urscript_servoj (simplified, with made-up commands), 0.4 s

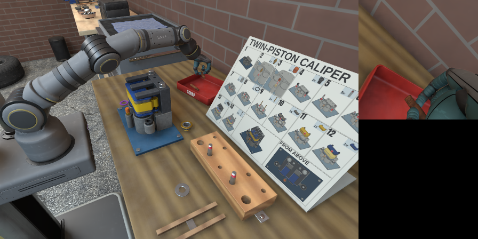R joints 7 58 38 48 -52 50 35, 700 87 53, 0 0 -100, 99 -10 0, 0, tips 17 30 90, 16 47 91, 5 38 52. Torso joints 464. Base. Camera 252 -620 457, 33 72 -62, 90 -44 -3
servoj([0.1252, 1.0048, 0.6718, 0.8368, -0.9149, 0.8779, 0.6132])
rq_move(255)
set_thumb([0.017, 0.030, 0.090])
set_index([0.016, 0.047, 0.091])
set_middle([0.005, 0.038, 0.052])
set_torso([0.464])
set_base([0.000, 0.000, 0.0000])

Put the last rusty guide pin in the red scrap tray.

servoj([0.1390, 1.0407, 0.6479, 0.9266, -0.9770, 0.7764, 0.6995])
set_thumb([0.019, 0.055, 0.072])
set_index([0.023, 0.021, 0.066])
set_middle([0.005, 0.037, 0.053])
set_base([0.000, 0.000, 0.0002])
